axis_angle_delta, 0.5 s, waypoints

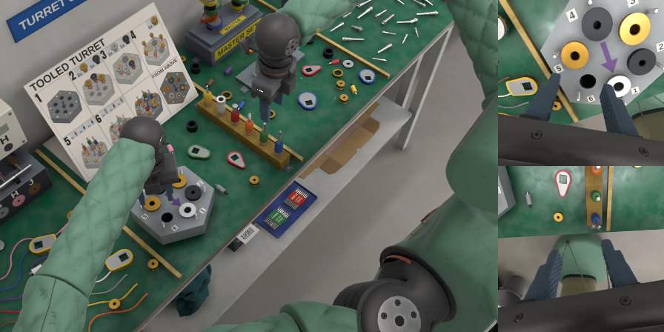R 561 27 231, 0 0 -100, 28 -96 0, 49. L 609 326 117, 0 -1 -100, -50 -86 1, 49. Base. Camera -23 643 1198, 42 -40 -82, -67 -74 2

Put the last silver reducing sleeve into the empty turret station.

right position: 0.0 0.0 0.0
left position: 8.6 9.8 -3.1; rotation: 0.12 -0.03 0.99 5.0
base: 0.0 0.0 0.0
